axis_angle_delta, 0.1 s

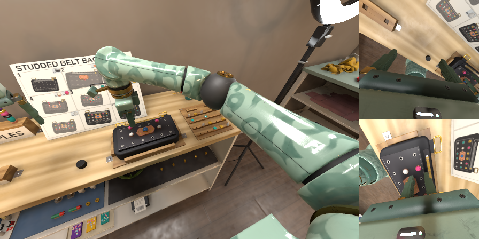R 572 11 939, 0 1 -100, 100 -3 0, 25. L 562 309 1021, 0 0 -100, 35 -94 0, 110. Base. Camera 183 -29 1282, 67 -27 -70, -37 -93 0

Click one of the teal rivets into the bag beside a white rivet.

right position: -0.1 -2.9 0.1; rotation: 0.00 0.01 -1.00 6.0
left position: 0.0 -0.1 0.0; rotation: 0.88 0.47 0.11 0.1
base: 0.0 0.0 0.0
